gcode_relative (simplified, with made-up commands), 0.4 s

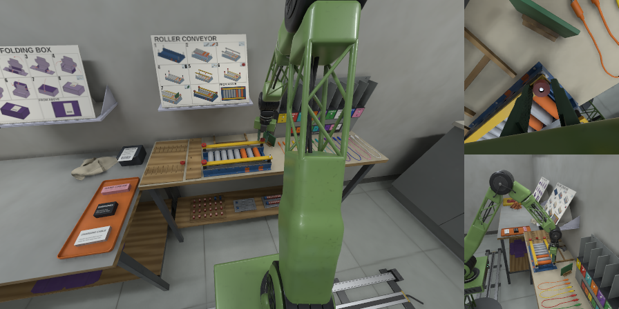R 731 -105 79, 0 0 -100, -47 -88 0, 34. Base. Camera 23 182 627, 74 -11 -66, -15 -99 0

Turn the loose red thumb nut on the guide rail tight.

G91 G1 X-0.2 Y0.1 Z0.3 A0.0 B0.0 C5.5 S34.4
